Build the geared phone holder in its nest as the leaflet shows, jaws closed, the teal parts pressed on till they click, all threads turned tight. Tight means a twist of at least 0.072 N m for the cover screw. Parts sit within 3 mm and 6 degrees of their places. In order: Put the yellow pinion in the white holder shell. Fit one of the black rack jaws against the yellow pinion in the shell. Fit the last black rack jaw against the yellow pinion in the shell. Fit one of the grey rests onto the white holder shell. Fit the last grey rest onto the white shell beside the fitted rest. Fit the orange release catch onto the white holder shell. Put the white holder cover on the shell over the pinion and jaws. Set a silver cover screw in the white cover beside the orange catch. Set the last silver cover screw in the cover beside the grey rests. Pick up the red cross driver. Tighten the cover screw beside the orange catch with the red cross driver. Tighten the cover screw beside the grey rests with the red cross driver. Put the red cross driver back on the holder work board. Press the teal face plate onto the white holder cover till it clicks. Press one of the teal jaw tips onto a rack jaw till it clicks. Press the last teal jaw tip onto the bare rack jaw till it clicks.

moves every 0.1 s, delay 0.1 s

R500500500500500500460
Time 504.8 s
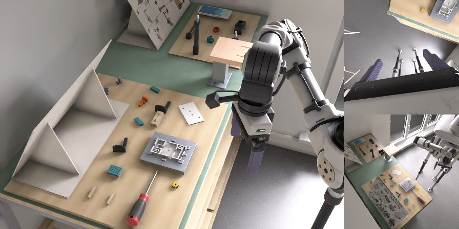C543 R540672406496600494482505598110e574650486

R498503501500501501460
R496507502500504502460
R491514504500508505500
R486521506500512507460
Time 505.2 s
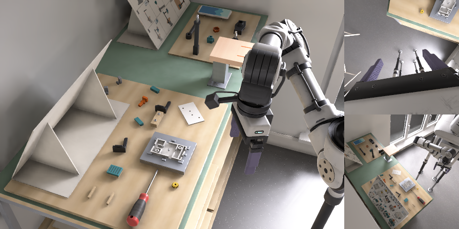C543 R538675407492600494488505599093e575651487

R483527508500515509460
R481529509500517510460
R481530510501517510470
R481530510502517510500e508504505
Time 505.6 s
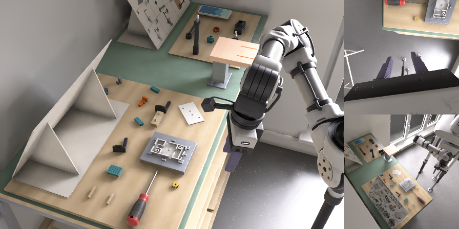C543 R532685410480598497506504600043e580653489

R481530510503517510500e497511505
R481529510503517510500e494510503
R482529511503517510500e496503500
R482529511504517510500e490505499
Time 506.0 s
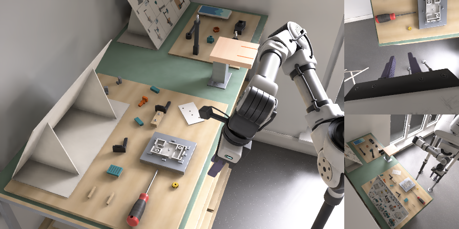C543 R523699415467594509532503595034e580656491

R482529511505518509500e484505498
R482530511505518509500e481505495
R483529512506517509500e477508494
R484529512506517508500e474507491
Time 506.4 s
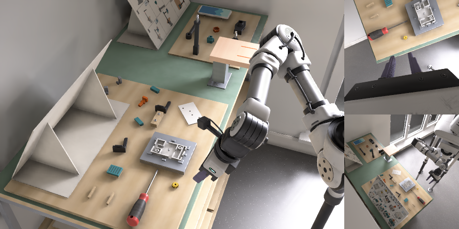C543 R517709419460589522552502586034e575657489

R483529511507517507500e473500488
R483529512507518507500
R484529512508517507500
R484529513508517507500
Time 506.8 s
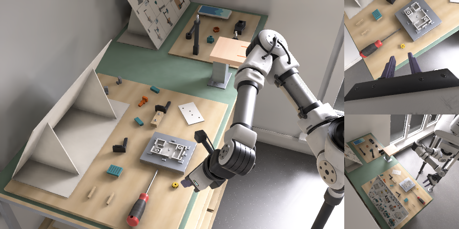C543 R510721423459582540571501571034e564658485

R486526513507515505500
R489520512505511504500
R494512508503506502500
R498506503
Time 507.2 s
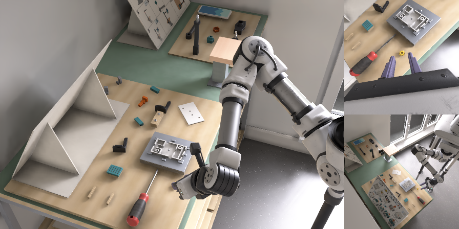C543 R505731429462574555582500557034e554659478

hold
R500500500
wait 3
R497504503500498500500
R494508506500495500500
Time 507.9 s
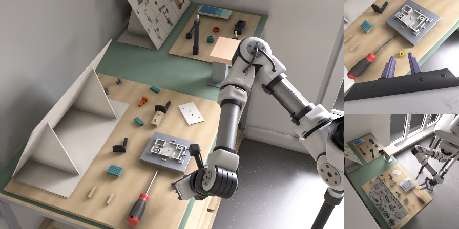C543 R505731429462574555583500556034e553659478

R492513510500493500500
R492515511500493500500
R493513509500495500500
R495509507
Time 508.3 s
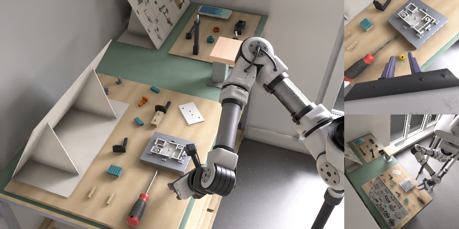C543 R502736432458574552578500563034e556661481

R497505503
hold
R500500500
hold
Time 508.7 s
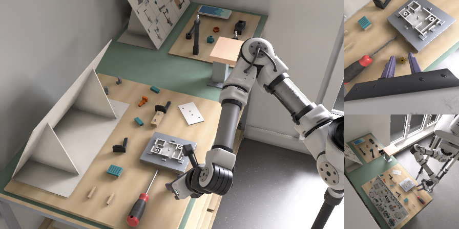C543 R501738434457574551577500564034e557663482

hold
R500500500500500500476
hold
hold
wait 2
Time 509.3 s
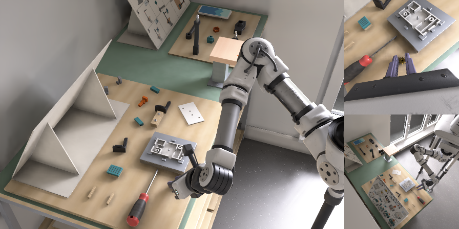C543 R501738434457574551577500564019e557663482

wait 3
R500495500
R499490502500499500500
R498483512500496500500e521504515
R495479525500493500500e537508525
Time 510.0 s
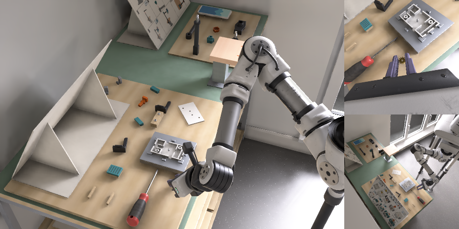C543 R501735435456574551575500566019e560662484

R493481541500491501500
R491485551500490501500
R491491554501489501500
R491496550501490500500
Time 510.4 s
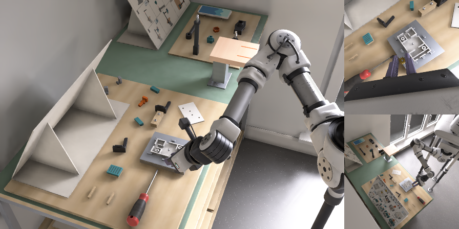C543 R498729451451574545567500574019e577663493

R494503536500492500500
R496508520500495500500
R498507508
hold
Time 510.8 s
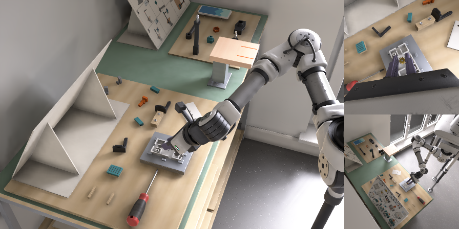C543 R496730464446574540560500580019e593666498

hold
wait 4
R501501500
R501504500
R501505500
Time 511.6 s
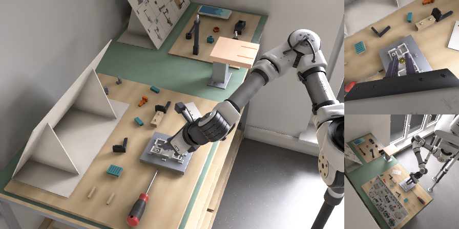C543 R496731464446574540560500580019e593667498

R500505500
R500503499
R500503500
R500503500
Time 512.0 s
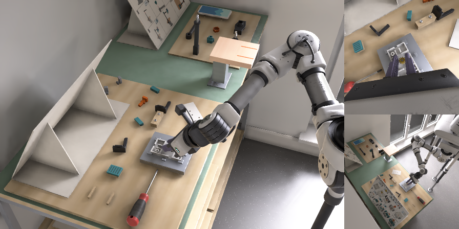C543 R496732464446574540560500580019e593668498

R500503500
R500503500
R500503500
R500503500
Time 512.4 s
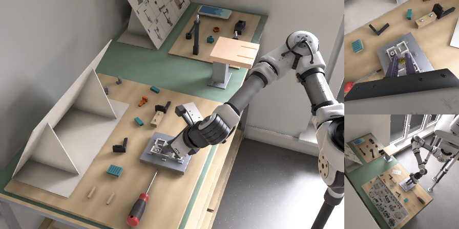C543 R496734464446574540560500580019e593668498

R500502500
R500502500
hold
hold
R500502500500500500510
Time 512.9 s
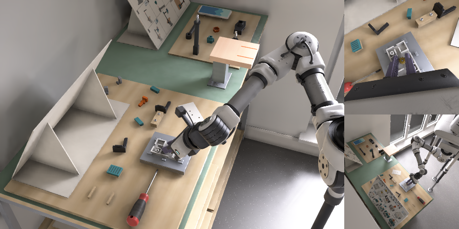C543 R496734464446574541560500580019e593669499

R500502500500500500505
hold
hold
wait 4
R500494500e501493498
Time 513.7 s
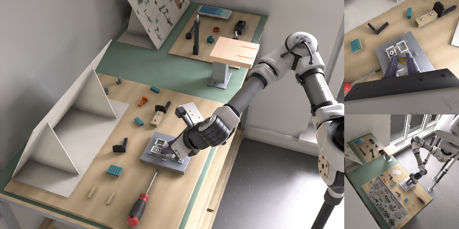C543 R496735464446574540560500580024e592669499

R498489500500499500500
R489489500500495500500
R478492501500489501500
R469494502501484501500
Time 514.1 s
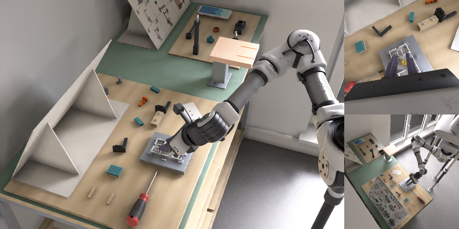C543 R493731464445574538556499583024e593667498

R465493502501482502500
R462493501501480502500e495503500
R462493501500480502500e496503501
R462494502500480502500e492504500
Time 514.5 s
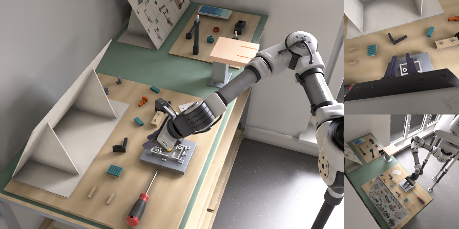C543 R479729465435573524534499594024e592668498

R463496502500481503500e490507500
R470500501500485503500
R479504500500489502500
R489504500
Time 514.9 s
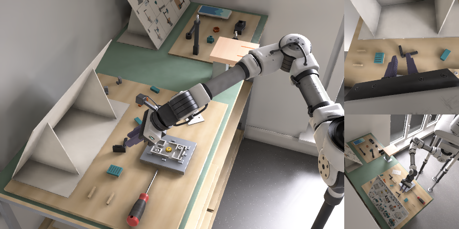C543 R465728465430571507510500600024e587671498

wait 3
R500500500
hold
hold
R496505500
R492510501
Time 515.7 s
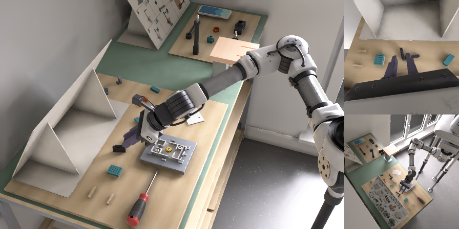C543 R464729465429570506508500600024e586672498

R487515501500499500500
R485516501
R487514501
R491510501
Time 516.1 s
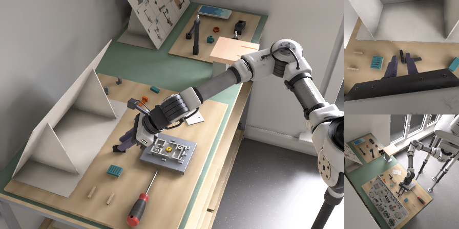C543 R459735466429571505507500600024e581677498

R495504500
hold
hold
hold
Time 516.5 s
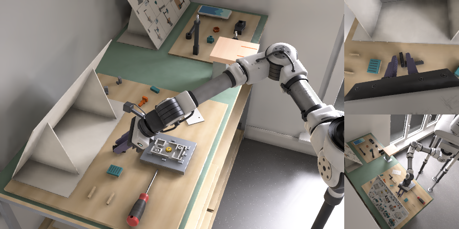C543 R457737466429570505507500600024e580678498

R500500500500500500476
hold
hold
hold
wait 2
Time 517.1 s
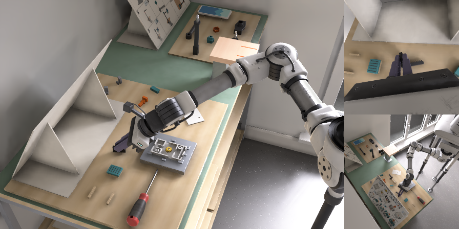C543 R457737466429570505507500600007e580678498

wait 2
R500495500
R502490500
R511484498500503500500
R522481494500507500500e513483500
R535482490500509500500e521481501
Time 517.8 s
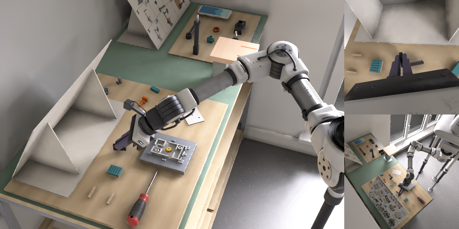C543 R460732465429570507510500600007e583674498

R544486486500510499500
R550491486500511499500
R550494485500511500500
R547497486500511500500e521491501
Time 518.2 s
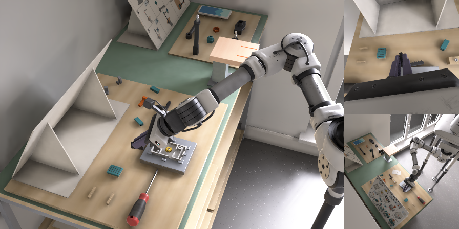C543 R477727460431570517524500597007e593669499

R542500487500510500500e516492500
R530505491500507499500e509496500
R517509495500504499500e503502501
R506508498e499503501
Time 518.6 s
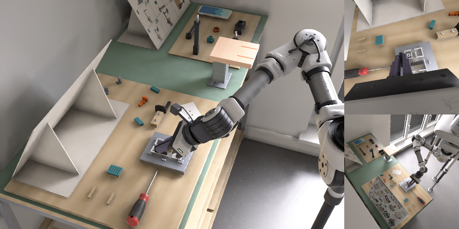C543 R492727456433570525535500594007e598667499

R501503499500501500500e499501501
R500500500
hold
hold
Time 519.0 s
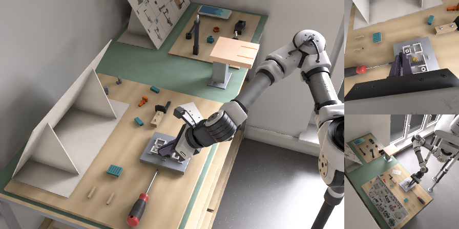C543 R493728456434570526536500593007e597667499

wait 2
R500501500
R500503501
R500505501500500499500
R501505500
R501504500
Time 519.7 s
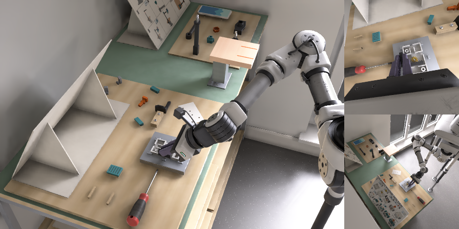C543 R493730456434571526536500593007e597668499

R500503500
R500503500
R500500500
hold
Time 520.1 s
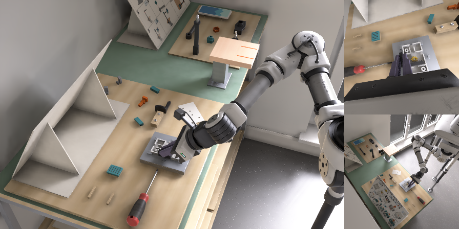C543 R493730456434570526536500593007e597668499

hold
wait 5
R500501499
hold
hold
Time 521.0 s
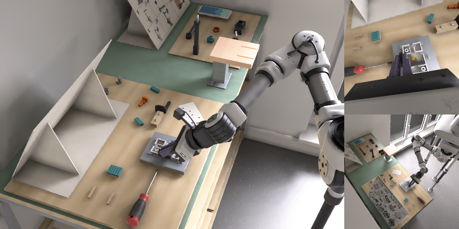C543 R493730455434571526536499593007e597668499

hold
R499501500
hold
hold
R500501500
hold
hold
R501501500
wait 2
R500501501
hold
R500500501
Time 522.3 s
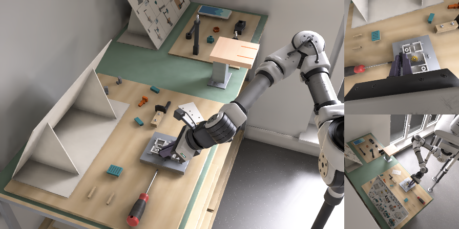C543 R493730455434571526536500593007e597668499

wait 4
R499501500
hold
hold
R499501500
hold
hold
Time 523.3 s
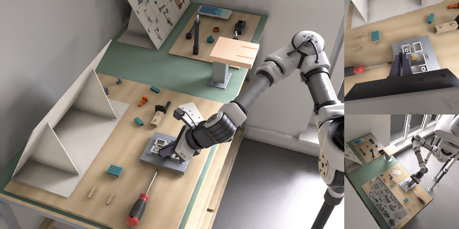C543 R493730456434571526536499593007e597668499

R500500499
hold
R500501499
hold
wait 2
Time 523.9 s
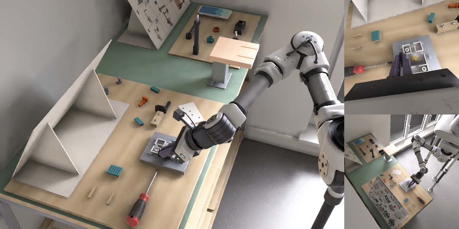C543 R493731455434571526536500593007e596669499

hold
R500501500
R500502500
R500503500
R500503500
R500503500
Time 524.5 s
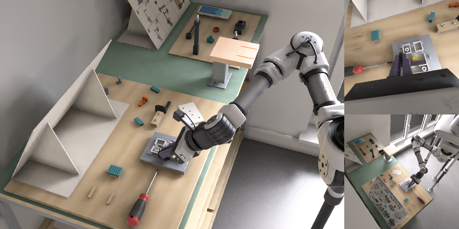C543 R493731455434571526536500593007e596669499

hold
hold
R501501500
hold
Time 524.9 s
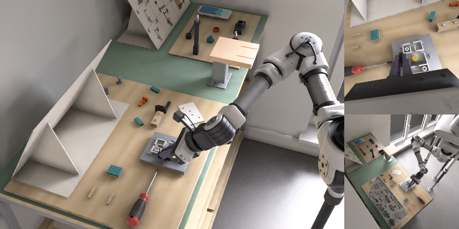C543 R493732455434571526536500593007e596670499

hold
R500501501500500500510
R500501501500500500507
hold
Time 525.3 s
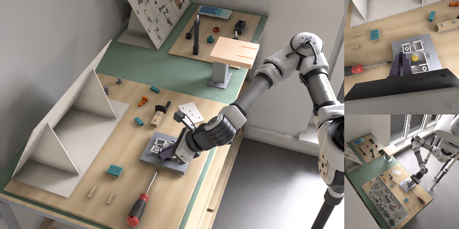C543 R493732456434570526536500593007e596670499

hold
hold
hold
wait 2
R500489499
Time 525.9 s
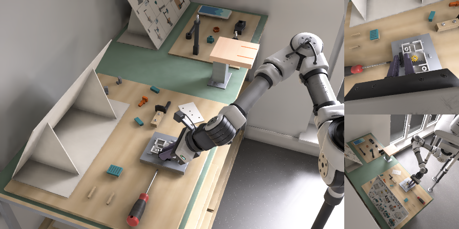C543 R493732456434571526536500593014e596670499

R500479500500501500500
R500478504500505500500
R499485509500511500540
R497491515500516500500e487488495
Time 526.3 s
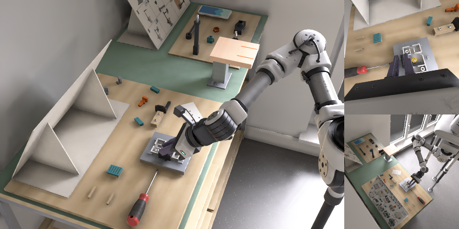C543 R493726456435571528539500592014e597667499

R497493519500519500500
R497495521500520500500
R497497522500520500500e483507500
R497499523500520500500e482516502
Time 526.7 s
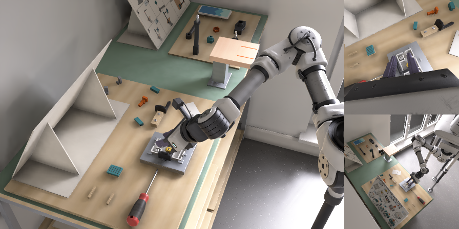C543 R492723464445571544562500578043e590664496

R497501524499520500500e483514501
R497501524500520500500e483506498
R498502524500520500500e483502496
R498502524500520500500
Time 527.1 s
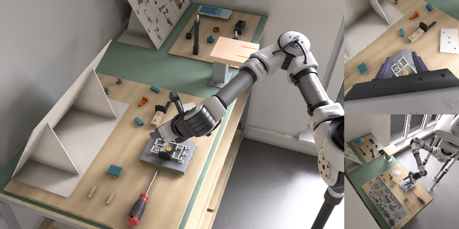C543 R491723474459571557581500558054e583668496

R498503524500520500500
R497503523500520500500e483495493
R497503523500520500500e483494492
R497501524500520500500
